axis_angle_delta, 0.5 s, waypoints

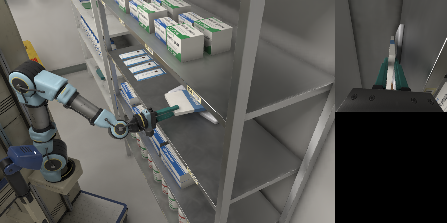R 380 -637 998, 74 -68 -2, -1 1 -100, 16. Camera -431 -924 1664, 73 29 -62, 34 -94 -4

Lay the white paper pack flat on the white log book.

position: 2.3 0.8 0.0; rotation: -0.13 -0.46 0.88 2.0; gripper: 0.0
